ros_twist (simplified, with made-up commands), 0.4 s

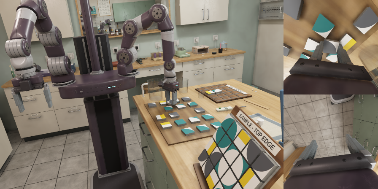R 424 -243 232, 0 0 -100, 0 100 0, 94. L 177 405 38, 0 0 -100, -92 -38 0, 45. Base. Camera 1226 29 515, -92 18 -35, 22 97 -9

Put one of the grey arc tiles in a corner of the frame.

right_twist: {linear: {x: 0.000, y: 0.000, z: 0.000}, angular: {x: 0.00, y: 0.00, z: 0.00}}
right_gripper: {position: 0.094}
left_twist: {linear: {x: 0.000, y: -0.001, z: 0.008}, angular: {x: 0.00, y: 0.00, z: 0.00}}
left_gripper: {position: 0.039}
cmd_vel: {linear: {x: 0.000, y: 0.000}, angular: {z: 0.000}}
